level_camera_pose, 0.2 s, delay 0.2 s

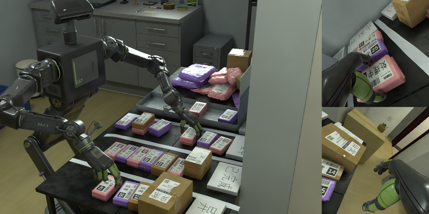R -211 885 1170, 7 100 -4, 83 -8 -55, 84, tips 15 -2 124, 24 96 125, 6 96 125, -10 40 66, -21 39 60. L 136 1048 1753, 7 100 -3, -89 7 45, 65, tips 15 -7 124, 23 -87 125, 6 -87 125, -11 -43 56, -22 -42 51. Base. Camera 1073, -1 45 89, 100 2 0
R447721543507600496583492445084t500500500i500500500m500500500r500500500l500500500 L534762688507600497411507545065t500500500i500500500m500500500r500500500l500500500 B500500500

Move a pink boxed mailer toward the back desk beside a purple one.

R447721543507600496583493445084r500500499l500500499 L534763688507600497411508545051t501469496i500514500m500515498l501501501
